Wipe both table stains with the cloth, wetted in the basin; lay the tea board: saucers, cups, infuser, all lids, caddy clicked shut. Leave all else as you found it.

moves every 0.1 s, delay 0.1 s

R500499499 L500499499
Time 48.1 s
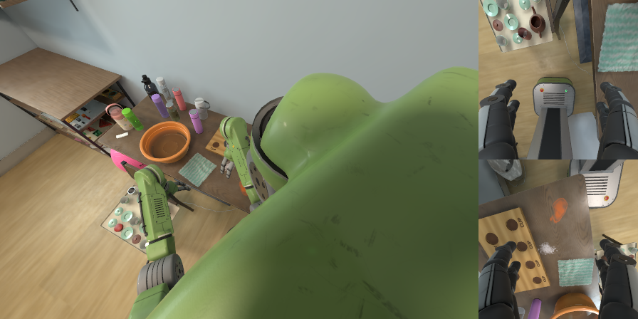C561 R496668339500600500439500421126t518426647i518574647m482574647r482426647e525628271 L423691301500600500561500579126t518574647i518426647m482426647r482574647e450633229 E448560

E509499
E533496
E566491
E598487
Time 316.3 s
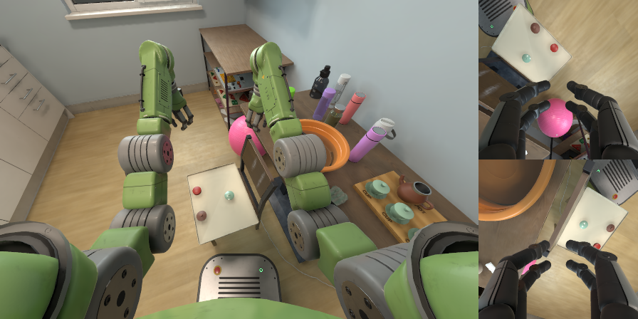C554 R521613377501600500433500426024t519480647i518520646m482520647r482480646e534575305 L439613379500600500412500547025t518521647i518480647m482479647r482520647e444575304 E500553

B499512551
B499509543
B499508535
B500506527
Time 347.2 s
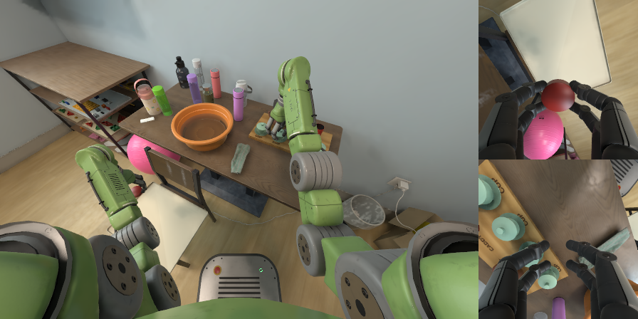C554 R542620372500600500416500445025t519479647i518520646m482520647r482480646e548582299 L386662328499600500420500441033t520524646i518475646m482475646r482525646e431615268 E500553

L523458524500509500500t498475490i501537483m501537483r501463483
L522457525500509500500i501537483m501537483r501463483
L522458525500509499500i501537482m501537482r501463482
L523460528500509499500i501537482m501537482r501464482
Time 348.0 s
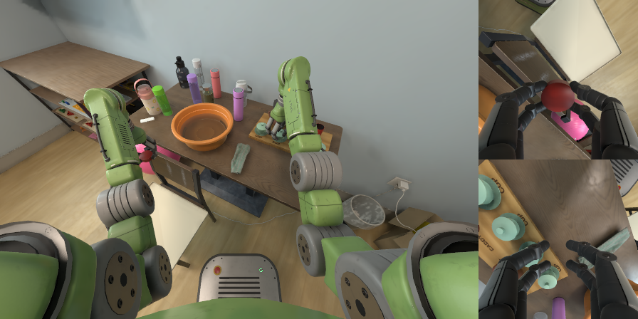C554 R542620372500600500416500445025t519479647i518520646m482520647r482480646e548582299 L405628353500600500406500465033t519524646i518475646m482475646r482525646e433590288 E500553

L525471537501509500500i501537483m501537483r501464483
L526471537501509500500i501537483m502537483r501464483
L529473534501509500500i502537483m502537483r502464483
L538482523501509500500i502537483m502537483r502464483
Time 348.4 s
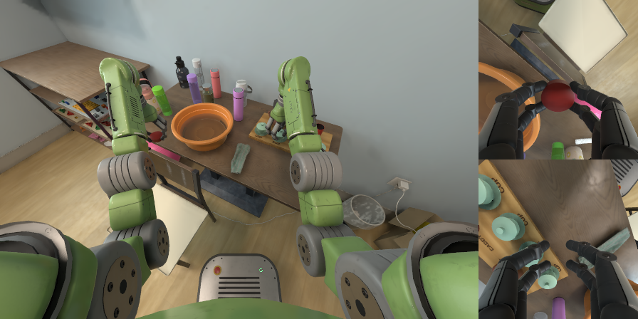C554 R542620372500600500416500445025t519479647i518520646m482520647r482480646e548582299 L416616370500600499402500478033t519524646i518475646m482475646r482525646e437577301 E500553

L548492511501509500500i502537483m502537483r502464483
Re500501502 L553497504501509500500i502537483m502537483r502464483e525496500
L554498501501508499500i502537483m502537483r502464483
L554499501501508499500i502537483m502537483r502464483
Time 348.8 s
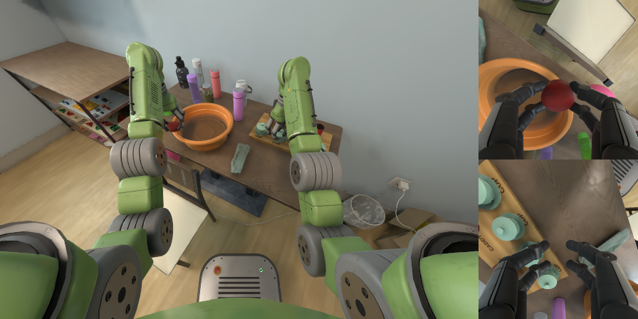C554 R542621372500600500416500445025t519479647i518520646m482520647r482480646e548583298 L437613376500600500400500491033t519524646i518475646m482475646r482525646e447576302 E500553

L553501501500509500500i502537483m502537483r502464483
L552500502500509500500i502537483m502537483r502464483
L549499502500508499500i502537483m502537483r502464483
L541499501500507499500i502537483m502537483r502464483
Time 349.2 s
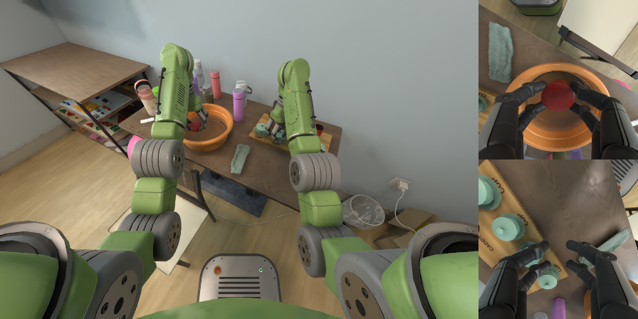C554 R542621372500600500416500445025t519479647i518520646m482520647r482480646e547583299 L460614377500600500400500504033t519524646i518475646m482475646r482525646e457576304 E500553

R500499498 L530499500500505500500i502537483m502537483r502464483
L515499499i502537483m502537483r502464483
L504498498501501499500i502537483m502537483r502464483
L499499498i502537483m502537483r502464483
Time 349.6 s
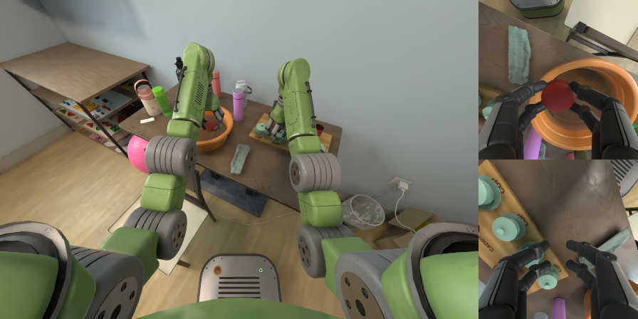C554 R542621372500600500416500445025t519479647i518520646m482520647r482480646e547583298 L470614378500600500401500510033t519524646i518475646m482475646r482525646e461576305 E500553

Li502537483m502537483r502464483
Li502537483m502537483r502464483
Li502537483m502537483r502464483
Li502537483m502537483r502464483
R499499499 L499499498i502537483m502537483r502464483
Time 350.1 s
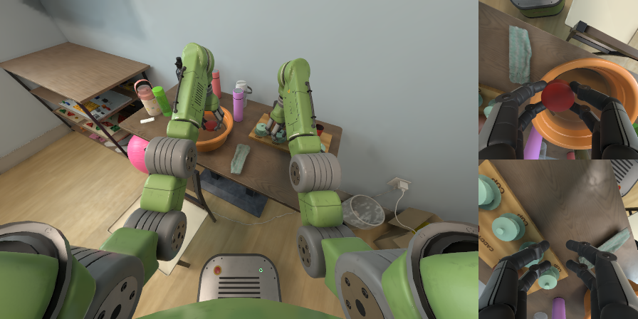C554 R542621372500600500416500445025t519479647i518520646m482520647r482480646e547583298 L470614378501600501401501511033t519524646i518475646m482475646r482525646e461577304 E500553

Li502537483m502537483r502464483
Li502537483m502537483r502464483
Li502537483m502537483r502464483
Li502537483m502537483r502464483
Li502537483m502537483r502464483 B502497497
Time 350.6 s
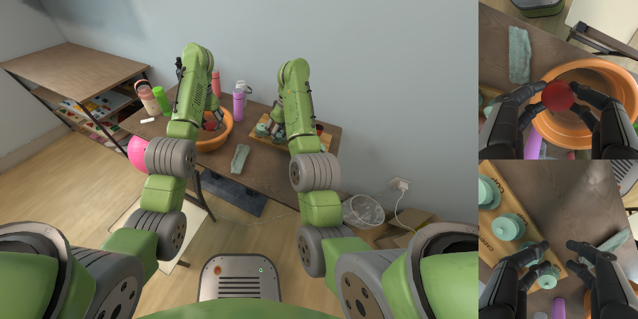C554 R542621372500600500416500445025t519479647i518520646m482520647r482480646e547583299 L470614377501600501401501511033t519524646i518475646m482475646r482525646e461577304 E500553

Li502537483m502537483r502464483 B507490488
Li502537483m502537483r502464483 B515478476
Li502537483m502537483r502464483 B522467463
L507501502i502537483m502537483r502464483 B527458454
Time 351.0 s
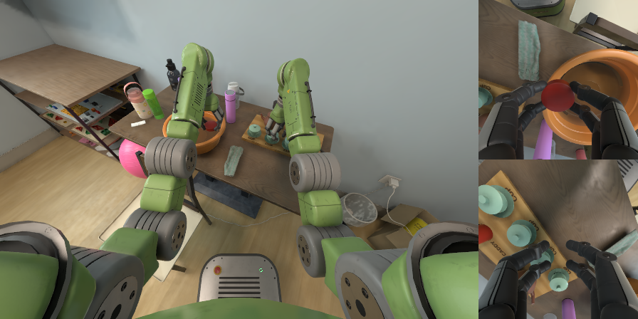C554 R543621373501600500416501445025t519479647i518520646m482520647r482480646e550583300 L471614378501600501401501511033t519524646i518475646m482475646r482525646e464577306 E500553

Li502537483m502537483r502464483 B530452447
R501499498 L501498498500500501500i502537483m502537483r502464483 B532448443
Li502537483m502537483r502464483 B532449444
Li502537483m502537483r502464483 B530452447
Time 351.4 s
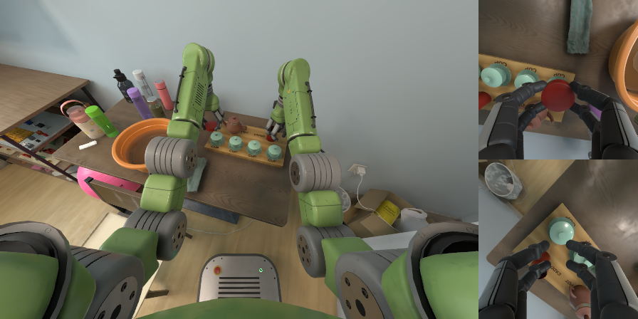C554 R542622372500600500416500445025t519479647i518520646m482520647r482480646e543583297 L470614377500600500401500511033t519524646i518475646m482475646r482525646e456576301 E500553

Li502537483m502537483r502464483 B527458453
Li502537482m502537483r502464483 B522466461
L497499497i502537482m502537483r502464483 B516475472
Lt499475490i502537483m502537483r502464483 B508487485
